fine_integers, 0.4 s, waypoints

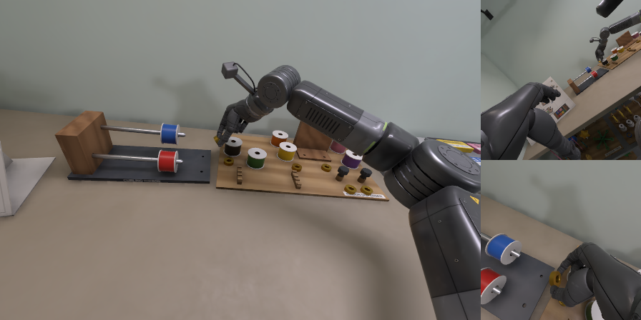R 700 -212 883, 2 44 -90, 97 -21 -8, 15, tips 15 24 124, 15 64 126, 7 44 67, -10 42 60, -22 41 54. L 200 330 1066, 45 -21 -87, -79 37 -50, 96, tips 15 12 123, 21 -106 124, 4 -106 125, -13 -107 122, -28 -104 102. Base. Head -24 20. Camera 240 -37 1172, 71 -39 -59, -39 -91 13
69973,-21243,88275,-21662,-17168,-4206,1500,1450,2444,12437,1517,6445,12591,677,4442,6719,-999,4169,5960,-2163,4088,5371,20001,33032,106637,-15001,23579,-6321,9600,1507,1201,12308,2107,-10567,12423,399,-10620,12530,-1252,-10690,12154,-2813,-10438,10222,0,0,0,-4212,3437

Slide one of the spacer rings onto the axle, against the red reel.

66660,-16947,87426,-19687,-13178,-7352,0,1576,3041,12317,1571,5895,12383,673,4443,6711,-1006,4182,5947,-2134,4090,5361,19988,33042,106636,-14996,23573,-6316,9600,1507,1200,12308,2107,-10566,12423,399,-10620,12530,-1252,-10690,12154,-2813,-10438,10222,12,3,3,-4206,3438
